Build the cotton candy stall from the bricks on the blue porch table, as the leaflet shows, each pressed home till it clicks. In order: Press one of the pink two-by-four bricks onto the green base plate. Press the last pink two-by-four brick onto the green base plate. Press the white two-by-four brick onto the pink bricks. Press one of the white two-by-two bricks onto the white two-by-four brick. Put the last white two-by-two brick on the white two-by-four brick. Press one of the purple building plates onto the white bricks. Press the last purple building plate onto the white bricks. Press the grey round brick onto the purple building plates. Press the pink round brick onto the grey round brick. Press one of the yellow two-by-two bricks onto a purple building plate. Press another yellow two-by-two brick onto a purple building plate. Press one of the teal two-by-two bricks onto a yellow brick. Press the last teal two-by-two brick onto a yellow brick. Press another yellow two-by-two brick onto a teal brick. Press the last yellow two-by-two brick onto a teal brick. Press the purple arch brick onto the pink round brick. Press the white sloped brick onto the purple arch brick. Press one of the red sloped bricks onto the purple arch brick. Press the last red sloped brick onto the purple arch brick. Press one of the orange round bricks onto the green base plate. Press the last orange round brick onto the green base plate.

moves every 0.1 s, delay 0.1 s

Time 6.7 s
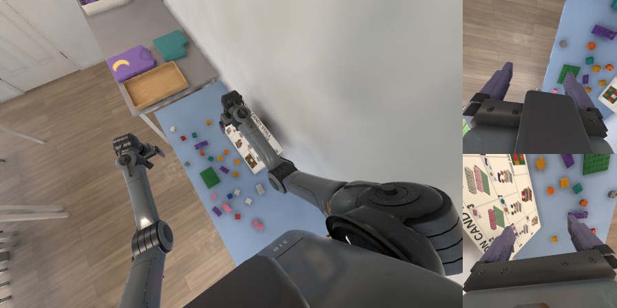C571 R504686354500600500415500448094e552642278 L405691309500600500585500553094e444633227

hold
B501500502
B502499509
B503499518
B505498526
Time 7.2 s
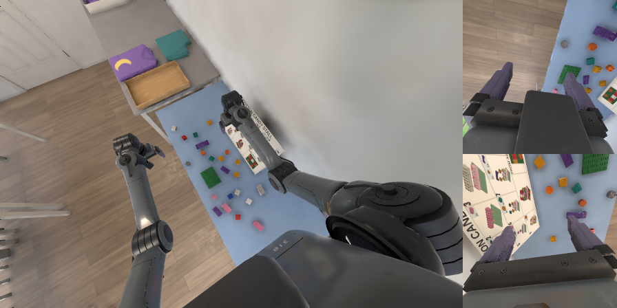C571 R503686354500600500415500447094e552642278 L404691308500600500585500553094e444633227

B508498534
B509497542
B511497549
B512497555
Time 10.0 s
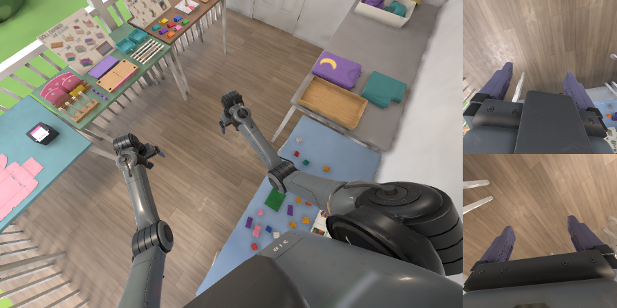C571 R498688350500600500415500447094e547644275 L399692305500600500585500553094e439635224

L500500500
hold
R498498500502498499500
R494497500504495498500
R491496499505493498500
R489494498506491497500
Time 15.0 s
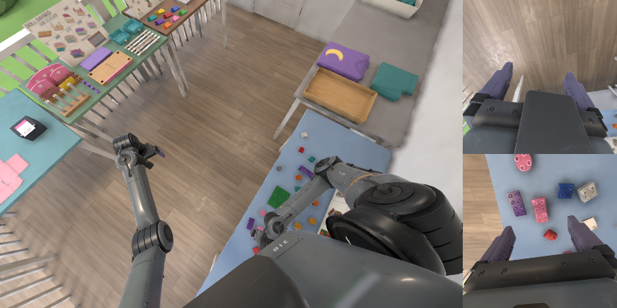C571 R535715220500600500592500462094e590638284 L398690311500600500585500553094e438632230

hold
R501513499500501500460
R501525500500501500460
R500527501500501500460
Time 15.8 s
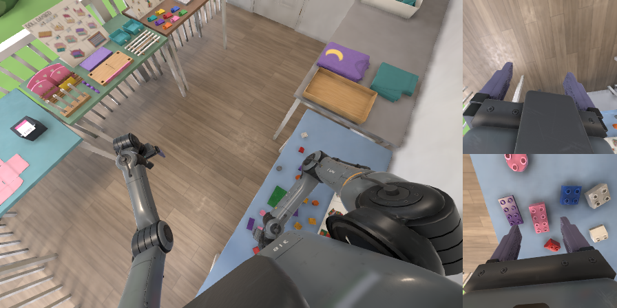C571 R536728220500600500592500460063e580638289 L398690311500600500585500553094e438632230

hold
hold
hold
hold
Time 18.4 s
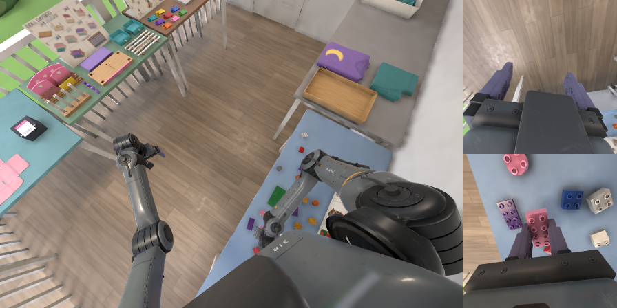C571 R538729222500600500592500461030e580637291 L398690311500600500585500553094e438632230

R523495538500505500500
R524497540500506500500
R525500540500506500500
R525502540500506500500e532472514
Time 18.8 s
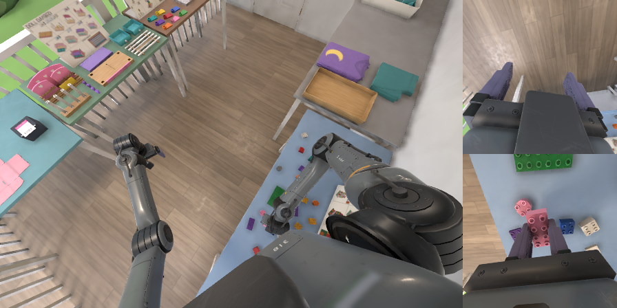C571 R547727238500600500589500454030e588626303 L398690311500600500585500553094e438632230

R524504540500506500500e536474507
R522506534500505500500e532479501
R516508527500504501500e523486498
R511512518
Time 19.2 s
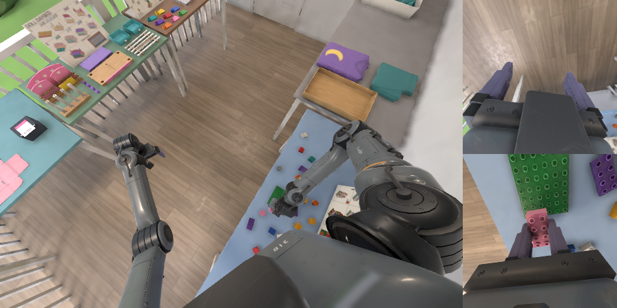C571 R558729255500600500584500446030e602614307 L398690311500600500585500553094e438632230

R506516510501501500500
R502514504
R500507500
hold
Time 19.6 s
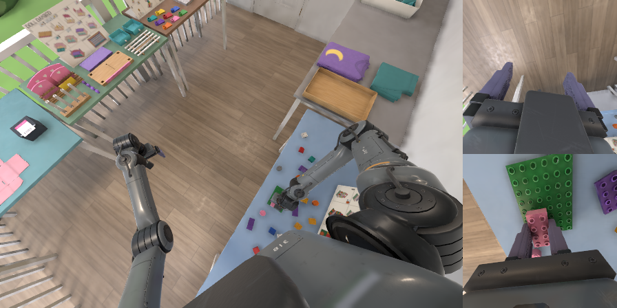C571 R561734260500600501583501444030e604614306 L398690311500600500585500553094e438632230

hold
hold
R500503501
R501507502499499500500
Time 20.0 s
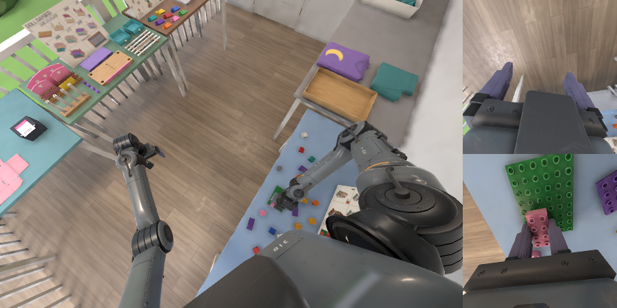C571 R561735260500600501583500444030e604614306 L398690311500600500585500553094e438632230

R501508501
R500506500
R500506500
R500507500
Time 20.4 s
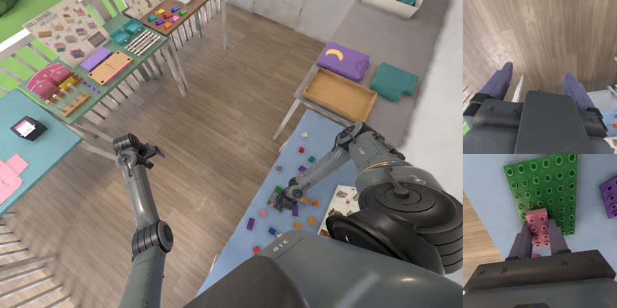C571 R561738261500600500584500445030e603615305 L398690311500600500585500553094e438632230

R500509500
R500511500
R500509500
hold
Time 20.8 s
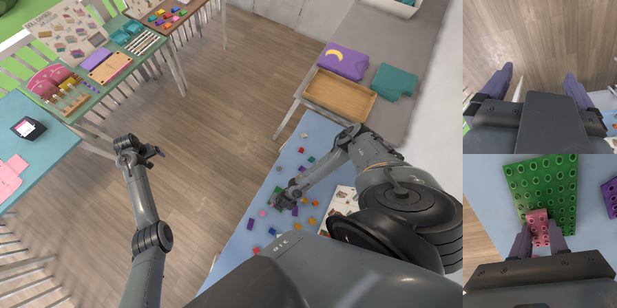C571 R561738261500600500583500445030e602616305 L398690311500600500585500553094e438632230

hold
R500505500
R500501500500500500513
R500500500
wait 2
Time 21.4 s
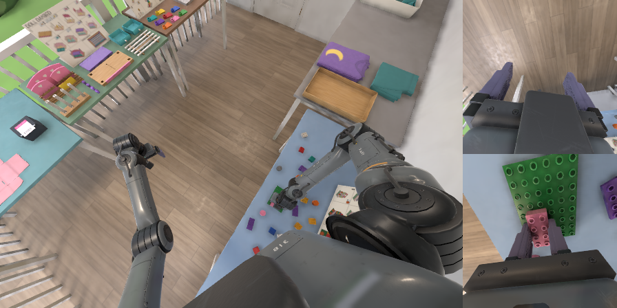C571 R561738261500600500583500445030e603616305 L398690311500600500585500553094e438632230

hold
hold
R500498500
R500488500
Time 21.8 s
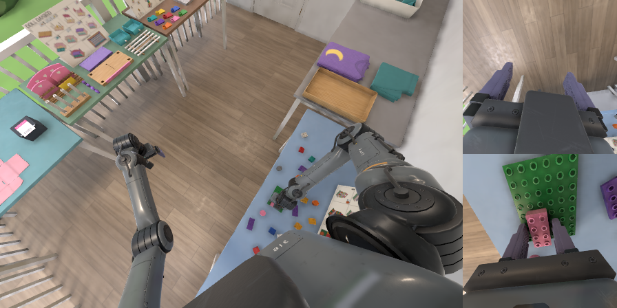C571 R561738261500600500583500445043e602616305 L398690311500600500585500553094e438632230

R499478498
R497479492500499500500
R495484482500498500500
R491489469500497500500e490511497
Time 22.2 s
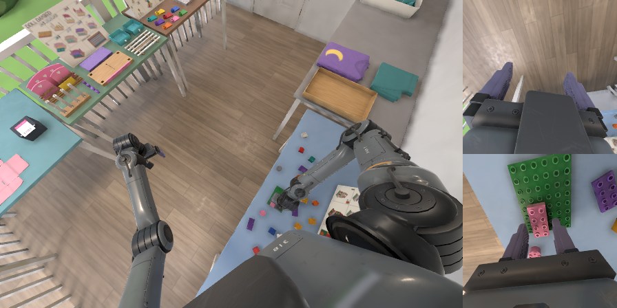C571 R561731259500600500584500445043e605613306 L398690311500600500585500553094e438632230

R488493458500496500500e482520493
R485495453500495500500e479526488
R485495451500495500500e477528485
R486496451500495500500e475529482
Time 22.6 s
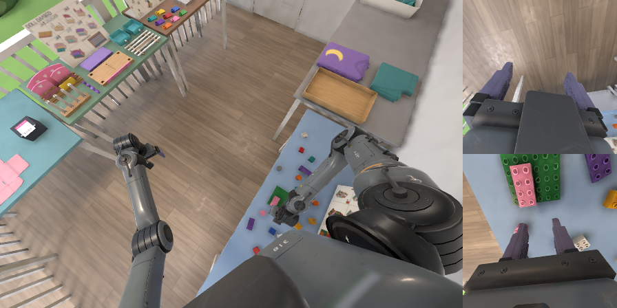C571 R556727242500600500587500451043e599621303 L398690311500600500585500553094e438632230

R486497451500495500500
R486498451500495500500
R485498451500495500500
R485499451500495500500
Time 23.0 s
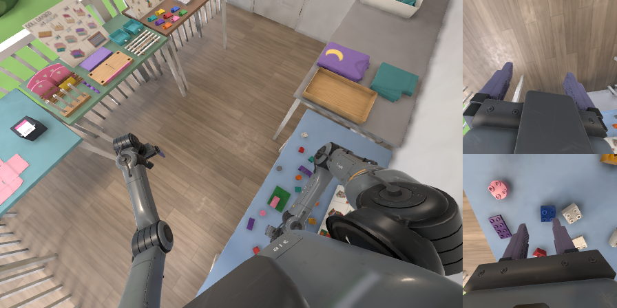C571 R549726220500600500591500458043e588633293 L398690311500600500585500553094e438632230

R485500451500495500500
R486502451500495500500
R486503451500495500500
R486504451500495500500
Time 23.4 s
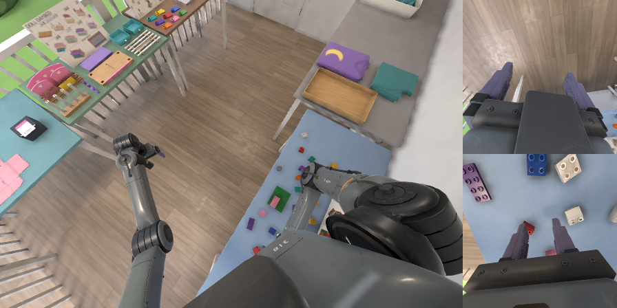C571 R543726198500600500594500465043e577644277 L398690311500600500585500553094e438632230

R486504452500495500500
R486504452500495500500
R486505455500496500500
R489504464499497500500
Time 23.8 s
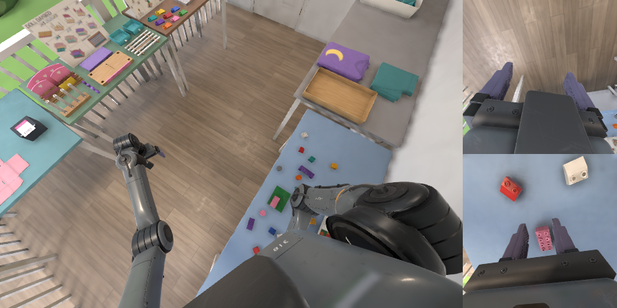C571 R536728176500600501596500472043e568649258 L398690311500600500585500553094e438632230

R493502475499497500500
R497501488
hold
hold
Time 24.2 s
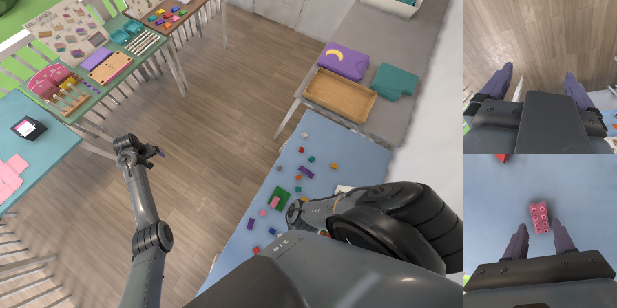C571 R532729164500600500597500476043e563650246 L398690311500600500585500553094e438632230

hold
hold
R500509500500501500500
R500517500
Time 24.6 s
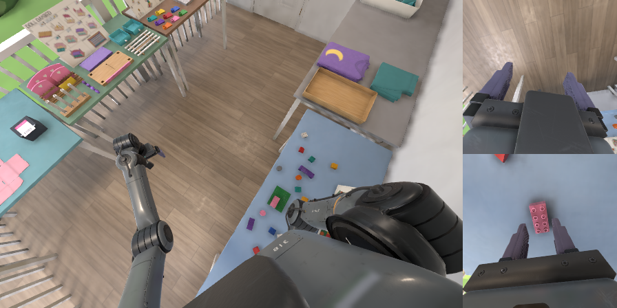C571 R533729165500600500597500476043e563650247 L398690311500600500585500553094e438632230

R500520500
R500519500
R500515500
R501511500
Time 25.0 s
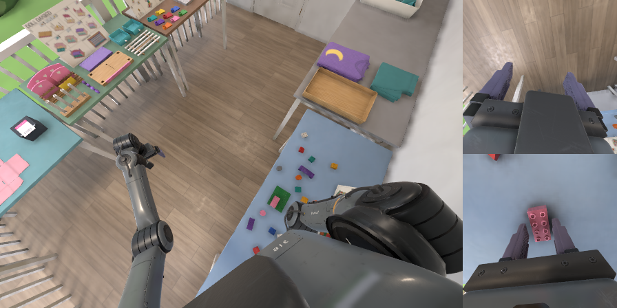C571 R532737165500600500597500475043e562650244 L398690311500600500585500553094e438632230

hold
R500501499
hold
R500500500500500500460
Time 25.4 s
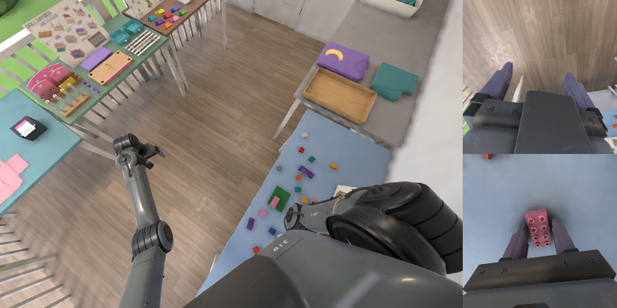C571 R533740165500600500597500475043e561650243 L398690311500600500585500553094e438632230

R500500501500500500460
R500500501500500500460
hold
hold
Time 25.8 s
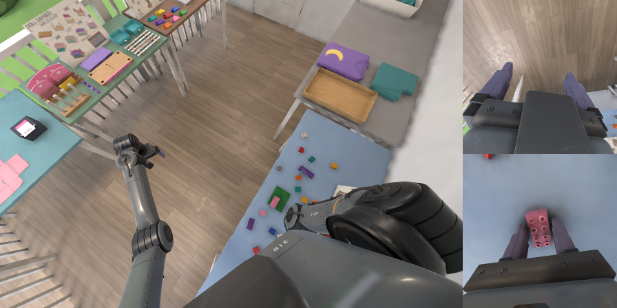C571 R533740165500600500597500475037e561650243 L398690311500600500585500553094e438632230

R500500500500500500469
hold
hold
R500494500
R500484500
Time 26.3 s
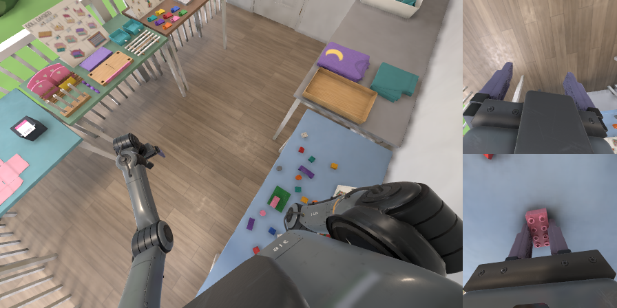C571 R533740165500600500597500475030e561650243 L398690311500600500585500553094e438632230

R501478502
R503477507501501500500
R505481517501502500500
R509488529500503500500
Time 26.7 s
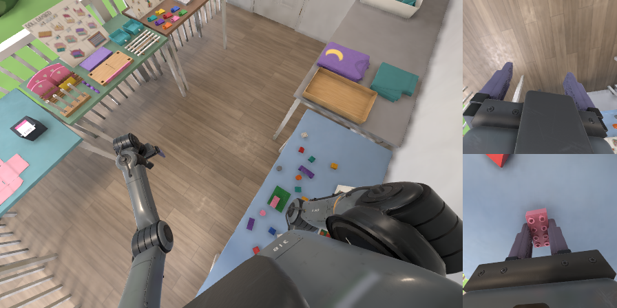C571 R533730167500600500597500474030e563650247 L398690311500600500585500553094e438632230

R513493539500503500500
R516495545500504500500
R516495547500504500500
R516496548500504500500
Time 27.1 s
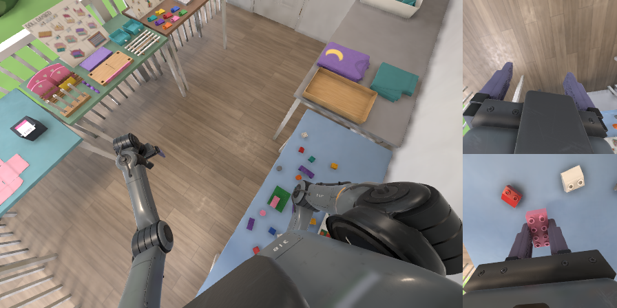C571 R540727185500600500595500469030e570648264 L398690311500600500585500553094e438632230

R516496547500504500500
R516496547501504500500
R516497547501504500500
R516498548500504500500
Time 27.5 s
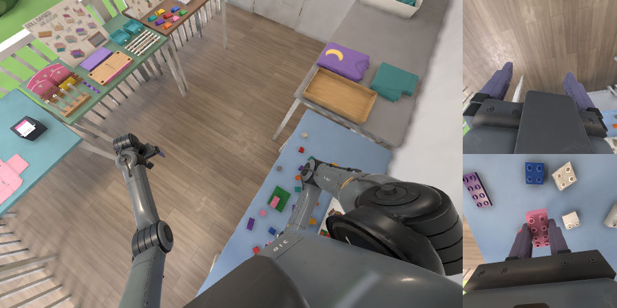C571 R547725206500600500593501463030e579641283 L398690311500600500585500553094e438632230

R517499548500504500500
R516500547500505499500
R516500547500505499500
R517501547500504500500e534469518
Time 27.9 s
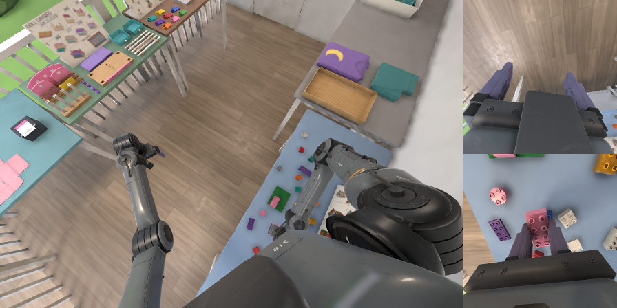C571 R554724227500600500590500457030e589630298 L398690311500600500585500553094e438632230

R515502547500504501500e541469509
R516503547500504500500e537470506
R516504547500504500500e526471508
R515504548501504500500e519472510
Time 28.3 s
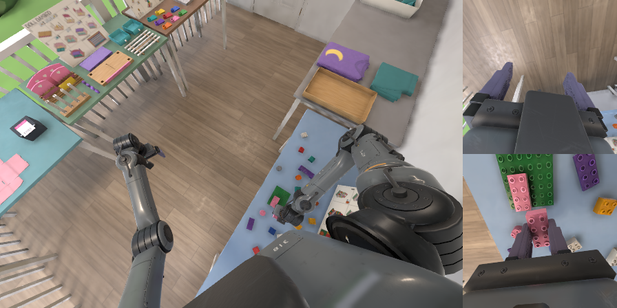C571 R561725248500600500587500451030e605616304 L398690311500600500585500553094e438632230

R516505547500504500500
R515505545500504500500
R513507537500503500500
R509510524500502500500
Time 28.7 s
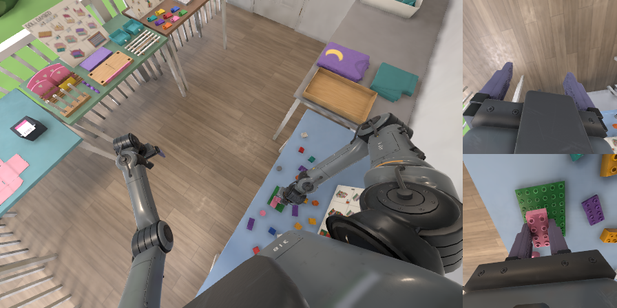C571 R568727269500600500584500446030e612605307 L398690311500600500585500553094e438632230

R504509514
R501504505500501500500
hold
hold
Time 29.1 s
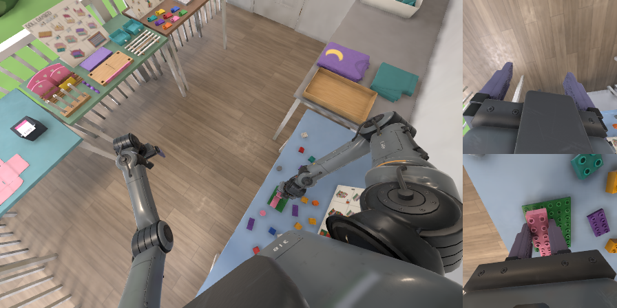C571 R570730274500600500583500444030e613603307 L398690311500600500585500553094e438632230

hold
R501505501
R502510501
R501511501
R499509500
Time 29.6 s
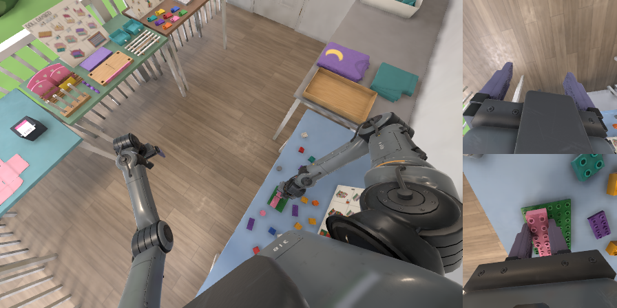C571 R570732274500600500583500444030e612604307 L398690311500600500585500553094e438632230

R499508499
R500508499
R500507499
R499506500
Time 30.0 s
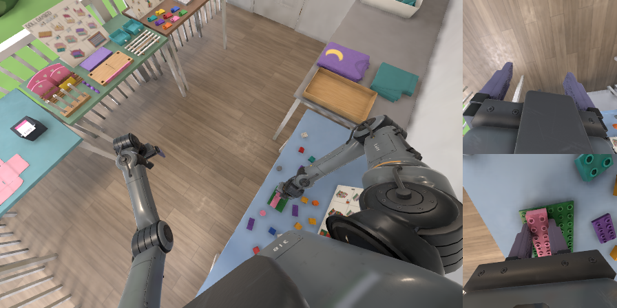C571 R570737274500600500583500444030e611607306 L398690311500600500585500553094e438632230

R500506501
R500507501
R500510501
R500512501
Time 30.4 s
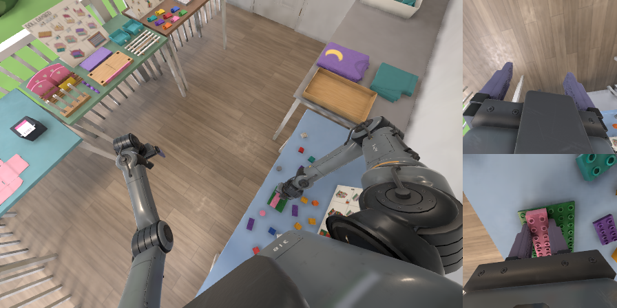C571 R570738274500600500583500444030e610608306 L398690311500600500585500553094e438632230

R500513501
hold
hold
R500505500
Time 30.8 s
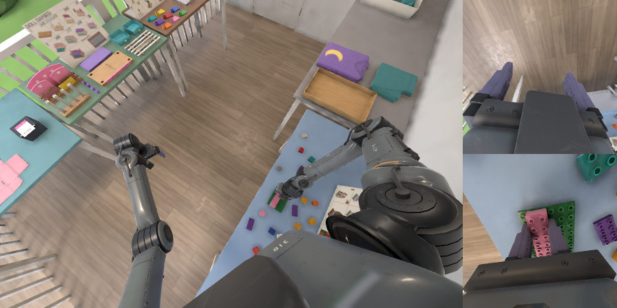C571 R570738274499600500583500445031e610608306 L399690311500600500585500553094e438632230

R500498500
R500497501
hold
R499502501
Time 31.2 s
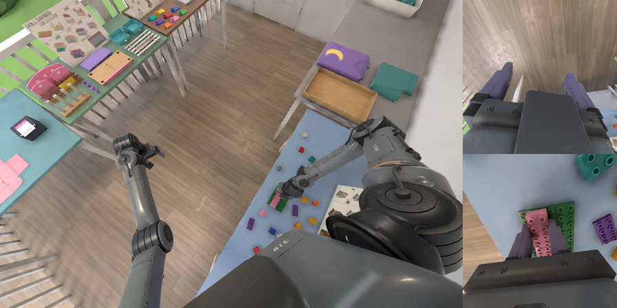C571 R570737274500600500583500444030e610608306 L398690311500600500585500553094e438632230

R499505501
R500506500e494503502
R500507500
R500510500
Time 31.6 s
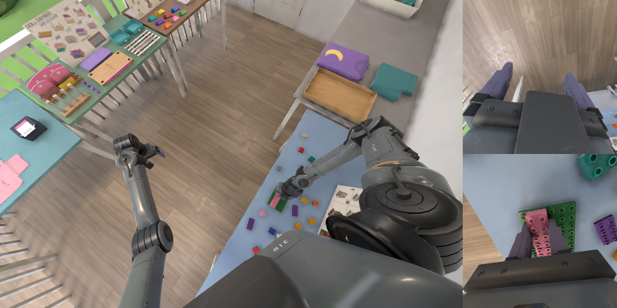C571 R570738274500600499583500444030e609608307 L398690311500600500585500553094e438632230

R500510500
hold
R500509500
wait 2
R500505500
R500501500500500500513
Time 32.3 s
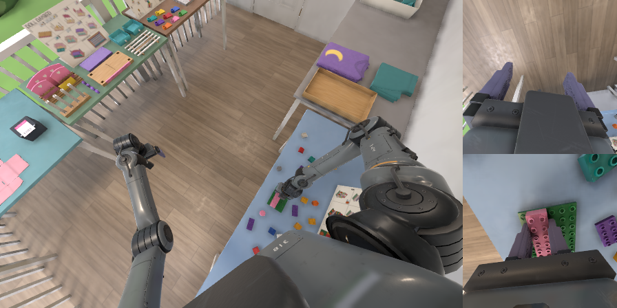C571 R570739274500600500583500444030e609609307 L398690311500600500585500553094e438632230

R500500500
hold
hold
hold
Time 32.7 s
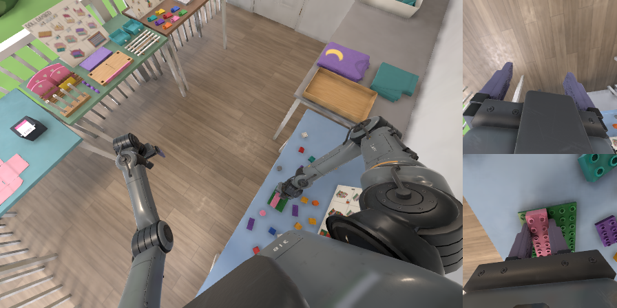C571 R570739274500600500583500444030e609609307 L398690311500600500585500553094e438632230

hold
R499498500
R500487499
R501477497
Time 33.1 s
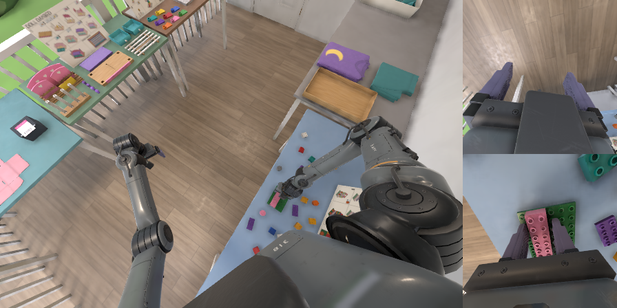C571 R570738274500600500583500444043e609608307 L398690311500600500585500553094e438632230

R503477490
R503483480
R505489465500501500500
R507493454
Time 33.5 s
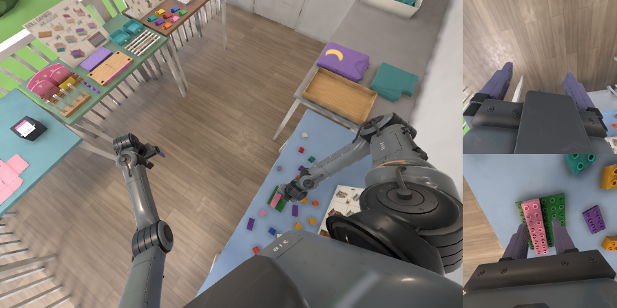C571 R571729269500600500583500444043e614604306 L398690311500600500585500553094e438632230

R508495448500501500500e505516483
R508495447500502500500e507519477
R509496447e506522474
R509497447501501500500e505524470
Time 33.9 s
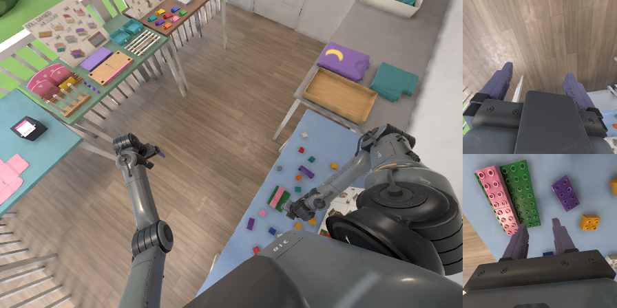C571 R574726247500600500582500442043e617610299 L398690311500600500585500553094e438632230

R508498446501502501500e503526466
R508500446500502501500e499527464
R508502448500501500500e498527461
R508503448500501500500e497525458
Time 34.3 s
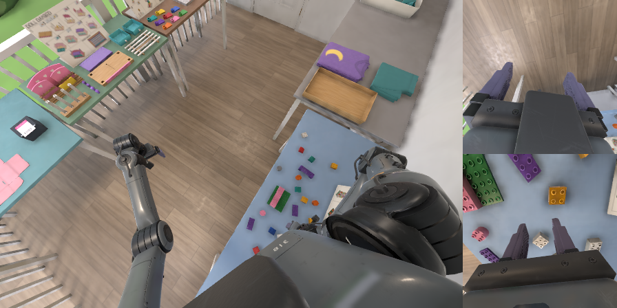C571 R578726223500600500580500441043e618621284 L398690311500600500585500553094e438632230

R509503447501502500500
R508504447501502500500e493520454
R507506448500502500500e496514452
R508506450
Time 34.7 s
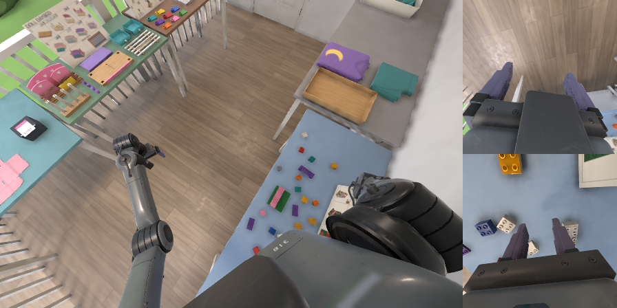C571 R582727199500600500579500439043e615631265 L398690311500600500585500553094e438632230

R507505460500501500500
R504503472
R503501486
hold
